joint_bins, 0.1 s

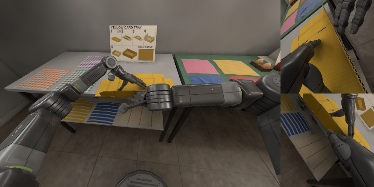R joints 103 21 -91 120 58 -79 77, 430 39 872, -1 0 -100, 90 44 -1, 30, tips 56 103 74, 26 141 100, 4 155 99, -18 147 95, -39 121 88. L joints 83 30 -63 68 96 -76 -46, 608 123 836, -1 1 -100, -20 98 1, 96, tips 14 37 106, 26 -141 101, 11 -148 106, -17 -141 102, -30 -124 85. Torso joints 183. Base. Head 6 36. Camera 161 10 1267, 70 9 -71, 10 -99 -2

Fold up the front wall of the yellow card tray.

128 128 128 128 128 128 128 81 128 128 128 128 128 128 127 128 128 128 128 126 128 128 128 128 128 128 128 128 128 128 255 128 128 128 128 128 128 128 128 128 128 128 128 128 128 128 128 128 128 128 128 128
